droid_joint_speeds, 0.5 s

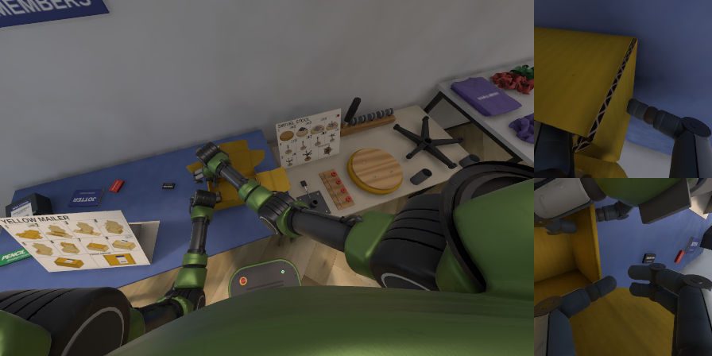R joints -35 32 60 -7 -85 -59, 579 195 113, 8 62 -78, -16 78 61, 13, tips 0 -16 130, 12 14 131, -12 14 131. L joints -10 -5 94 -31 -71 -65, 526 173 23, 45 -26 -85, 6 96 -26, 7, tips 0 11 127, 12 -13 130, -12 -13 130. Torso joints 695. Base. Camera 98 -12 903, 48 -10 -87, -20 -98 0

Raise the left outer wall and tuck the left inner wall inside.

[0.00, 0.03, -0.16, 0.00, 0.12, 0.04, 0.89, 0.000, 0.000, 0.000, 0.000, 0.000, 0.000, 0.000, 0.000, 0.000, 0.00, 0.00, 0.00, 0.00, 0.00, 0.00, 1.00, 0.000, 0.010, 0.006, 0.000, -0.010, 0.004, 0.000, -0.007, 0.003, 0.000, 0.000, 0.000, 0.000]
